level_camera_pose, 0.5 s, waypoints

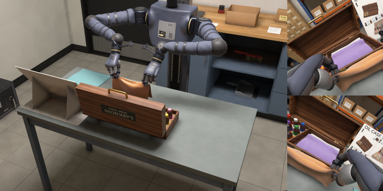R -172 929 1604, 15 98 -10, -44 -3 -90, 2, tips 16 41 122, 24 58 124, 7 58 124, -10 43 56, -22 42 51. L 3 930 1520, -17 98 5, 43 3 90, 1, tips 16 -41 122, 23 -58 124, 6 -57 124, -10 -43 56, -22 -42 51. Base. Camera 1885, -1 56 83, 100 1 0
R457732651515598490456497410002t500500500i500500500m500500500r500500500l500500500 L501733630483598505543503590001t500500500i500500500m500500500r500500500l500500500 B500500500

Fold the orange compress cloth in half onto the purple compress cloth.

R452735642515598490457497410000t501512495i499494498m499494497r500499500 L496736621483598505543503590000t501487495i499508497m500506497l501501501
